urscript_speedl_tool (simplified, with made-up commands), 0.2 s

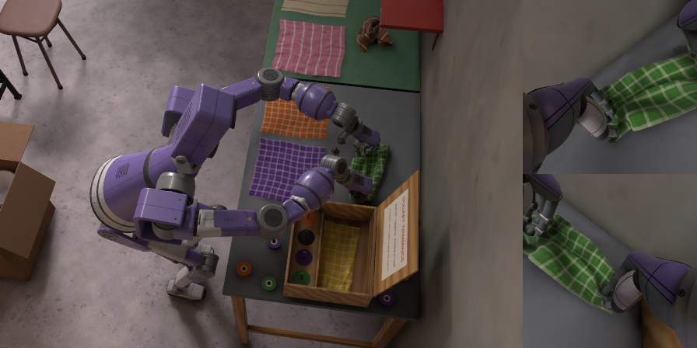R 331 1788 928, 1 100 0, 99 -1 -13, 4, tips 15 26 124, 20 43 123, 4 47 124, -13 47 122. L 373 1788 1097, 2 100 0, -99 2 13, 13, tips 15 -21 124, 21 -47 125, 4 -51 125, -12 -47 122. Base. Camera 2583, -1 87 49, 100 1 0

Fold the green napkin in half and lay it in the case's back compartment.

right: speedl(in_tool([0.000, 0.000, 0.000, 0.00, 0.00, 0.00]), a=5)
right: rq_move(254)
right: set_thumb([0.001, 0.006, 0.004])
right: set_index([0.000, 0.000, 0.000])
right: set_middle([0.000, -0.008, 0.002])
right: set_ring([0.000, 0.000, 0.000])
left: speedl(in_tool([0.004, -0.002, 0.003, 0.00, 0.00, 0.00]), a=5)
left: rq_move(255)
left: set_thumb([0.000, -0.012, -0.005])
left: set_index([0.000, 0.012, -0.001])
left: set_middle([-0.002, 0.008, 0.000])
left: set_ring([0.000, 0.000, 0.000])
set_base([0.000, 0.000, 0.00])
